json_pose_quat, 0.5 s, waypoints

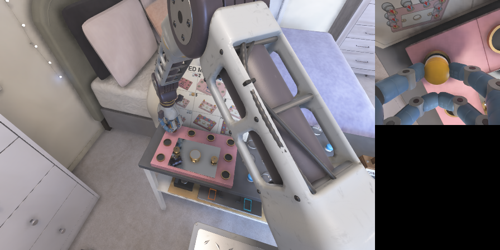R 705 425 65, 0 0 -100, -35 -94 0, 22, tips 19 -19 147, 18 19 147, -18 5 142, -18 -5 142. Base. Camera 247 211 672, 62 18 -76, 28 -96 0
{"arm": {"position": [0.705, 0.425, 0.065], "rotation": [0.001, 0.984, -0.179, 0.000], "gripper": 0.022, "thumb": [0.019, -0.019, 0.147], "index": [0.018, 0.019, 0.147], "middle": [-0.018, 0.005, 0.142], "ring": [-0.018, -0.005, 0.142]}, "base": [0.000, 0.000, 0.000]}

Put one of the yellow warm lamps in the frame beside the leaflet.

{"arm": {"position": [0.705, 0.425, 0.052], "rotation": [0.000, 0.984, -0.179, 0.000], "gripper": 0.008, "thumb": [0.019, 0.002, 0.137], "index": [0.018, -0.012, 0.131], "middle": [-0.018, -0.013, 0.131], "ring": [-0.018, 0.014, 0.131]}}
